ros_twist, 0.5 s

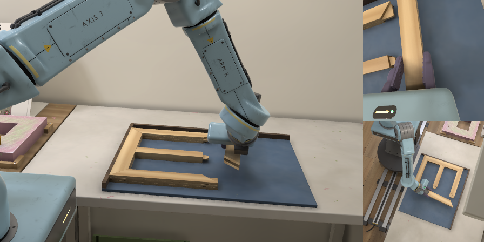R 520 453 66, 9 75 -65, 99 -11 1, 35. Camera 393 -577 483, -2 94 -33, 100 4 5

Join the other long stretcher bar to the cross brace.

twist: {linear: {x: -0.005, y: -0.025, z: -0.055}, angular: {x: 0.04, y: 0.00, z: 0.14}}
gripper: {position: 0.026}
